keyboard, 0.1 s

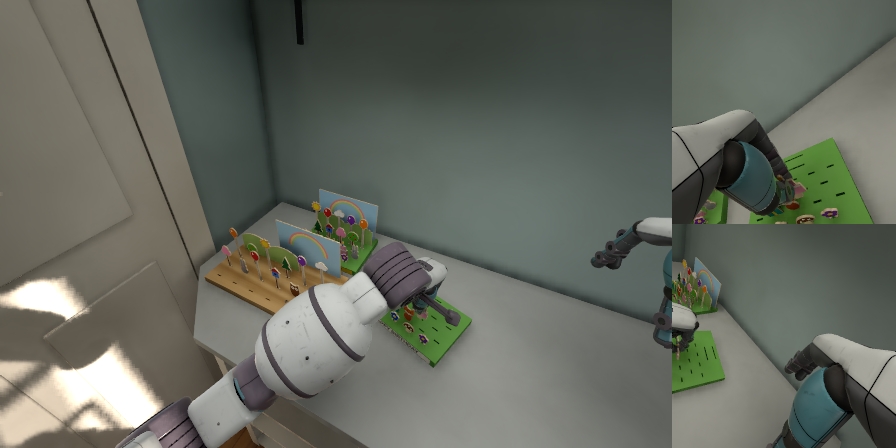R 444 362 305, 0 100 0, 13 0 99, 119, tips 21 -14 152, 30 130 154, 6 130 155. L 195 568 446, 7 99 11, -58 13 -80, 0, tips 21 -47 153, 25 -65 155, 9 -56 79. Base. Head 7 37. Camera 685, 0 61 80, 100 0 0

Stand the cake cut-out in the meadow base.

L> d2 f9 s1
